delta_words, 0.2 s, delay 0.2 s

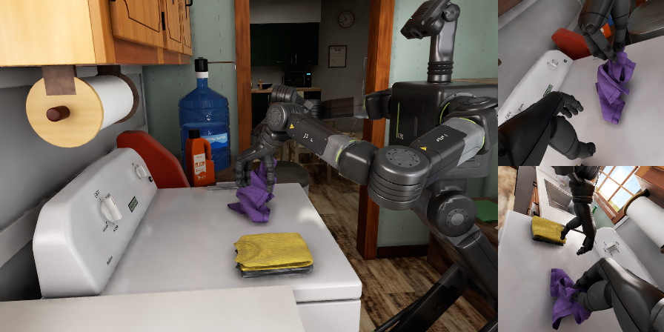R 53 289 1128, -5 100 -7, -59 -9 -81, 0, tips 16 38 125, 22 52 126, 3 50 125, -12 47 121, -27 49 110. L 16 319 966, 0 100 0, 75 0 -67, 64, tips 15 -7 125, 21 -86 126, 4 -87 125, -12 -87 122, -26 -83 111. Base. Camera 1353, -1 26 96, 100 2 0

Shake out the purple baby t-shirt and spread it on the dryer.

R left 1 up 3 tipaway 0 open 1t504537481i496478490m502491495r500500500l500500500 L right 0 open 1t500500500i500500500m500500500r500500500l498495498 B500500500
